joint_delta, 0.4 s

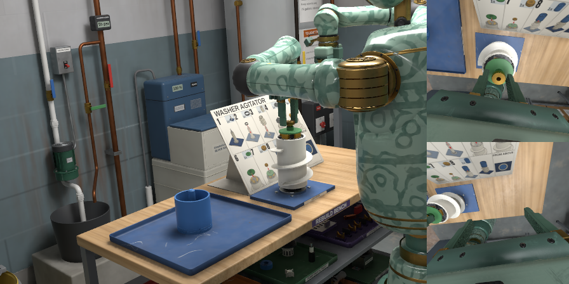R joints 137 63 -119 111 -107 111 -172, 426 -331 317, 0 0 -100, 0 -100 0, 110. L joints 96 -3 -84 80 128 -119 -71, 439 -84 240, 0 0 -100, -23 -97 0, 37. Torso joints 339. Base. Camera -400 1300 613, 62 -75 -25, -78 -62 -8

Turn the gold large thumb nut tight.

L569503415495532610903500 B500500500
